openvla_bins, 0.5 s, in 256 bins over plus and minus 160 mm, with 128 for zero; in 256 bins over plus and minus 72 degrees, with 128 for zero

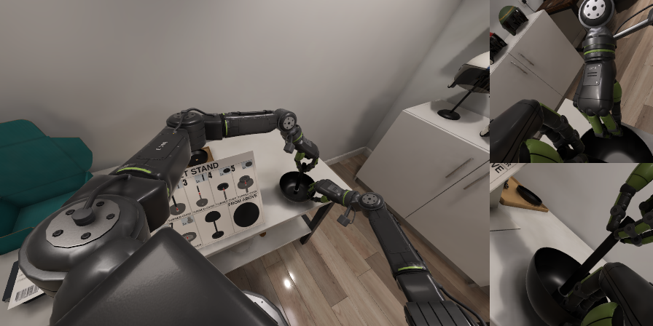R 275 140 726, -23 43 87, -57 -79 24, 0, tips 15 38 124, 24 50 124, 6 53 125, -10 43 56, -22 41 51. L 223 19 678, 0 68 73, -99 -10 9, 3, tips 21 -40 123, 24 -56 124, 5 -59 124, -10 -43 55, -22 -42 51. Base. Head 37 46. Camera 674, 0 -69 -73

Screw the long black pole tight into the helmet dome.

128 128 128 128 128 128 1 128 128 128 128 128 128 128 128 128 128 128 128 128 128 128 128 126 130 128 179 181 0 133 126 128 128 128 128 129 128 128 128 128 128 128 128 128 128 128 128 128 128
